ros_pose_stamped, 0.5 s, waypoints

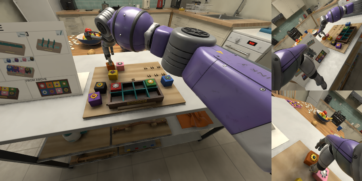R 721 56 70, 0 0 -100, 97 22 0, 64, tips 15 7 125, 24 86 125, 6 86 125, -10 40 66. L 362 363 274, 0 -1 -100, -91 42 0, 96, tips 15 12 123, 21 -106 124, 4 -106 125, -13 -107 122. Base. Head -10 46. Camera 206 -14 331, 68 -12 -72, -17 -99 0
right_pose: {position: {x: 0.7214, y: 0.0561, z: 0.0695}, orientation: {x: 0.623, y: 0.782, z: 0.000, w: 0.000}}
right_gripper: {position: 0.0638}
right_thumb: {thumb_x: 0.0151, thumb_y: 0.0070, thumb_z: 0.1246}
right_index: {index_x: 0.0237, index_y: 0.0857, index_z: 0.1254}
right_middle: {middle_x: 0.0064, middle_y: 0.0859, middle_z: 0.1254}
right_ring: {ring_x: -0.0101, ring_y: 0.0401, ring_z: 0.0656}
left_pose: {position: {x: 0.3624, y: 0.3634, z: 0.2743}, orientation: {x: 0.539, y: -0.842, z: 0.002, w: 0.002}}
left_gripper: {position: 0.0960}
left_thumb: {thumb_x: 0.0150, thumb_y: 0.0120, thumb_z: 0.1231}
left_index: {index_x: 0.0211, index_y: -0.1057, index_z: 0.1242}
left_middle: {middle_x: 0.0040, middle_y: -0.1062, middle_z: 0.1253}
left_ring: {ring_x: -0.0125, ring_y: -0.1069, ring_z: 0.1215}
base: {forward: 0.0000, left: 0.0000, turn_left: 0.000}
head: {pan: -0.169, tilt: 0.806}

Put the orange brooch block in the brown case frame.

right_pose: {position: {x: 0.7214, y: 0.0560, z: 0.0505}, orientation: {x: 0.623, y: 0.782, z: 0.000, w: 0.000}}
right_gripper: {position: 0.0473}
right_thumb: {thumb_x: 0.0152, thumb_y: 0.0137, thumb_z: 0.1247}
right_index: {index_x: 0.0237, index_y: 0.0760, index_z: 0.1255}
right_middle: {middle_x: 0.0063, middle_y: 0.0759, middle_z: 0.1255}
right_ring: {ring_x: -0.0101, ring_y: 0.0399, ring_z: 0.0649}
left_pose: {position: {x: 0.3625, y: 0.3632, z: 0.2744}, orientation: {x: 0.542, y: -0.840, z: 0.001, w: 0.002}}
base: {forward: -0.0007, left: 0.0002, turn_left: 0.000}
